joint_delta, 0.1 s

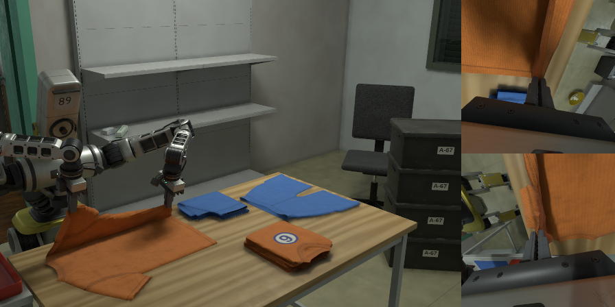R joints 137 24 -119 96 -38 88 -33, 368 -89 149, -20 0 -98, 98 0 -20, 4. L joints 125 56 -119 106 119 -96 -45, 368 271 59, -26 0 -97, -97 0 26, 4. Torso joints 227. Base. Camera 1765 -606 778, -73 62 -30, 65 76 0

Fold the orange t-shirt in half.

R487495499480499507489501 L492490499484506495492501 B500500500
